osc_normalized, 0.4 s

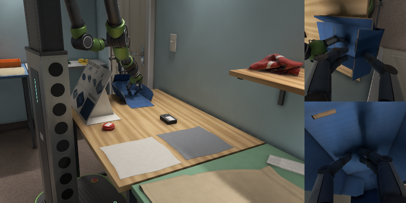R 498 185 22, 4 37 -93, -92 37 11, 17, tips 0 -17 145, 12 17 146, -12 17 146. L 493 313 136, -11 -45 -89, 21 86 -46, 34, tips 0 27 145, 12 -24 147, -12 -24 147. Base. Camera -481 -1243 537, 60 74 -32, 78 -62 3

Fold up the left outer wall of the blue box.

[0.000, 0.000, 0.000, 0.000, 0.000, 0.000, 0.43, 0.000, 0.000, 0.000, 0.000, 0.000, 0.000, 0.000, 0.000, 0.000, 0.027, 0.117, -0.006, -0.179, 0.041, -0.001, 0.18, 0.000, 0.047, 0.001, 0.000, -0.035, 0.000, 0.000, -0.039, 0.000, 0.000, 0.000, 0.000]
